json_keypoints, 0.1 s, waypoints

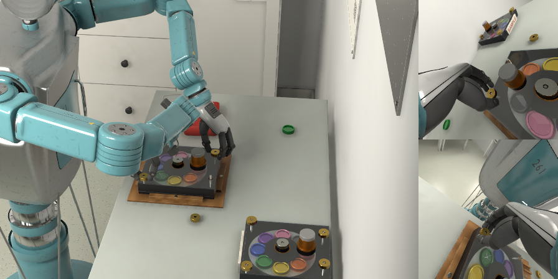R 351 -72 59, 0 1 -100, -99 14 0, 16, tips 17 32 124, 23 63 125, 7 63 125. L 520 52 59, 0 1 -100, -86 52 1, 28, tips 15 -26 125, 24 -68 125, 7 -68 125. Base. Camera 690 -1465 1150, -10 82 -57, 99 12 -1
{"right": {"points": [350.6, -73.6, 178.9, 368.5, -74.8, 58.9, 332.7, -69.9, 58.9], "thumb": [16.6, 31.7, 123.6], "index": [23.2, 63.1, 124.6], "middle": [6.6, 62.9, 124.7]}, "left": {"points": [520.1, 50.1, 179.2, 499.9, 63.9, 59.4, 540.8, 39.3, 59.1], "thumb": [15.3, -25.6, 124.6], "index": [24.3, -68.3, 125.2], "middle": [6.5, -68.4, 125.5]}, "base": [0.0, 0.0, 0.000]}

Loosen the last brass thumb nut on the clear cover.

{"right": {"points": [349.6, -73.1, 179.9, 360.4, -72.3, 59.9, 338.8, -73.8, 59.9], "thumb": [14.9, 43.2, 119.8], "index": [22.5, 58.6, 123.0], "middle": [6.3, 55.7, 121.8]}, "left": {"points": [520.9, 50.3, 179.9, 503.3, 67.3, 60.0, 538.8, 35.2, 59.8], "thumb": [15.4, -27.1, 124.6], "index": [24.3, -67.6, 125.2], "middle": [6.5, -68.6, 125.5]}, "base": [-0.5, -0.3, 0.000]}
